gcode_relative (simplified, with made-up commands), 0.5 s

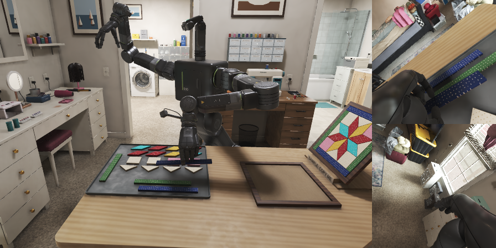R 343 -393 474, 0 0 -100, 100 0 0, 96, tips 15 -12 123, 21 106 124, 4 106 125, -13 107 122, -28 104 102. L 494 331 69, 1 0 -100, -75 -66 0, 9, tips 17 -30 107, 18 -63 108, 6 -44 65, -10 -41 58, -22 -41 52. Base. Camera 1059 851 514, -69 -63 -35, -67 74 1

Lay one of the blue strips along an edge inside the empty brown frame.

T1 G91 G1 X-0.8 Y0.4 Z0.3
T2 G91 G1 X-88.9 Y79.1 Z0.3 A-0.2 B-0.3 C0.0 S0.0
